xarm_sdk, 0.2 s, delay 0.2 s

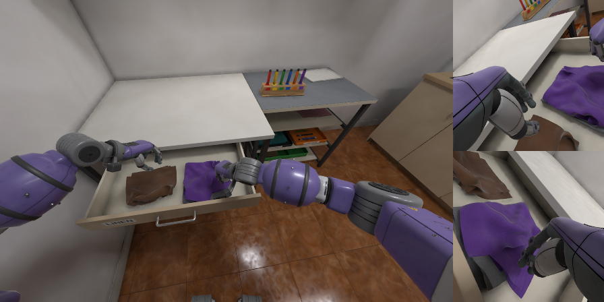R 485 12 765, 5 -1 -100, 76 64 4, 0, tips 15 60 116, 24 46 122, 4 46 123, -12 51 122. L 490 270 874, 2 -9 -100, -90 42 -6, 22, tips 15 -28 124, 24 -65 126, 6 -66 125, -10 -40 66. Base. Head 0 49. Camera 158 0 1329, 66 0 -75, 0 -100 0
right.set_servo_cartesian([485.0, 12.5, 764.5, 178.0, 2.2, 130.0])
right.set_gripper_position(0)
right.move_thumb(15.5, 59.6, 116.3)
right.move_index(24.2, 46.4, 122.3)
right.move_middle(4.0, 45.6, 122.9)
right.move_ring(-12.1, 50.7, 121.6)
left.set_servo_cartesian([490.0, 270.1, 873.5, -176.7, -4.4, -115.4])
left.set_gripper_position(198)
left.move_thumb(15.3, -28.2, 124.4)
left.move_index(23.6, -65.1, 125.6)
left.move_middle(5.8, -66.1, 125.1)
left.move_ring(-10.0, -40.2, 66.1)
base.move(0.0, 0.0, 0.0)
head.move(0.1, 48.7)

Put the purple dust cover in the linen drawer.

right.set_servo_cartesian([474.8, 31.1, 783.0, 176.3, 4.4, 145.1])
right.move_thumb(13.7, 45.2, 122.1)
right.move_index(22.7, 53.5, 125.9)
right.move_middle(3.7, 49.7, 125.2)
right.move_ring(-12.1, 50.9, 121.6)
left.set_servo_cartesian([490.1, 270.1, 873.5, -176.7, -4.4, -115.4])
left.set_gripper_position(197)
left.move_thumb(15.0, -27.5, 124.5)
left.move_index(23.6, -65.0, 125.7)
left.move_middle(5.7, -66.0, 125.2)
left.move_ring(-10.0, -40.3, 65.3)
base.move(0.1, 0.0, 0.0)
